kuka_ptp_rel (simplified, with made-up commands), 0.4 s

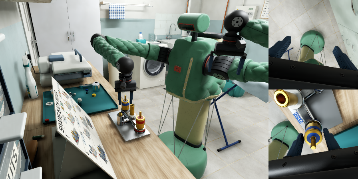R joints 105 31 -99 109 -79 84 -159, 695 -6 941, 0 0 -100, 83 -56 0, 51. L joints 131 78 -90 136 -54 110 -85, 416 362 1157, -1 0 -100, 50 -86 0, 110. Torso joints 529. Base. Camera 1226 622 1384, -63 -66 -41, -73 68 2

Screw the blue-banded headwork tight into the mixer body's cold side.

R: PTP_REL {A1 0.01, A2 -0.05, A3 0.02, A4 -0.10, A5 0.08, A6 0.10, A7 -0.07}
R: GRIP(12.5)
